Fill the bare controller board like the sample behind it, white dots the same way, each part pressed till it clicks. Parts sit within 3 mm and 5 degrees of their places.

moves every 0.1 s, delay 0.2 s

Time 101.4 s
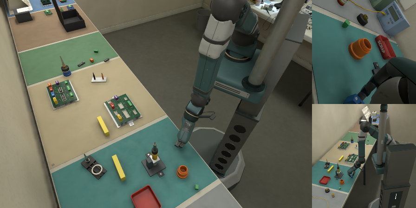C548 R528711371483598508456500410000t515535624i518557625m506543572e552571402

R497480502500501500500t506530486m500500497
R485470509500504500500m500500497
R470466518500509500500
R454474526500513500500t507530486m500500497
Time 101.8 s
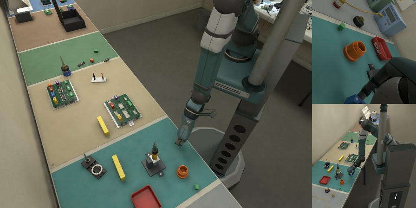C548 R527705372484598508455500411000t513536624i517557625m506544569e553567404

R445485532500515500500
R440493534500516500500m500500497
R438497535500515500500
R438500536501514500500
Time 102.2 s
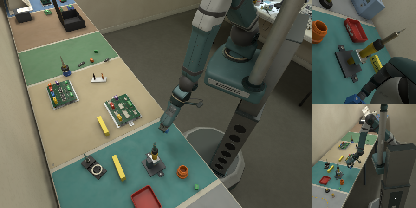C548 R507695383486598511439500421000t514536624i517557625m506544566e551559417

R438500537501514501500m500501498
R438500537500513501500
R439501537500512501500
R439502537500511501500
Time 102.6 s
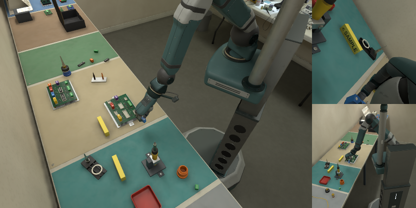C548 R482695397488598514423500436000t514536624i517557625m506544563e541562426

R441504535500510501500
R450509530500508500500
R462515524500506500500
R478517514500503501500
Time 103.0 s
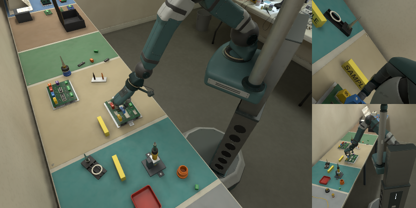C548 R457696411491598516414500449000t514536624i517557625m506545563e532568434

R492516506500501501500t508530486
R499510502
hold
hold
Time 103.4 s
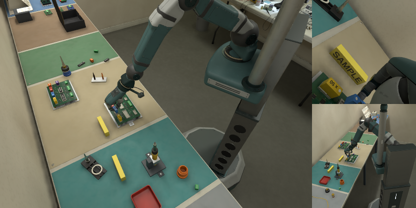C548 R449703416492598517412500453000t515536624i517557625m506545563e525576437

hold
R501501499502497502500
R501502499504494503500
R500504499503495502500
